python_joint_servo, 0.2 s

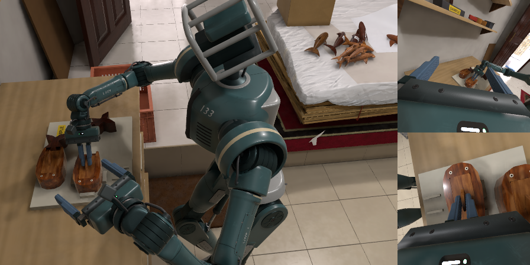R joints 46 48 -48 97 -95 77 -44, 482 -180 86, 8 51 -86, 98 -18 -2, 12. L joints 41 43 14 110 -77 79 -15, 458 262 463, 52 -85 -8, -85 -53 8, 110. Torso joints 395. Base. Camera 394 857 1102, -22 -71 -67, -96 30 0
right.servo_j([0.801, 0.837, -0.840, 1.698, -1.663, 1.340, -0.766])
right.gripper.move(0.012)
left.servo_j([0.714, 0.749, 0.252, 1.922, -1.336, 1.374, -0.261])
left.gripper.move(0.110)
torso.move(0.395)
base.move(0.000, 0.000, 0.000)

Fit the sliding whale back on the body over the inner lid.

right.servo_j([0.801, 0.836, -0.842, 1.702, -1.665, 1.340, -0.761])
right.gripper.move(0.026)
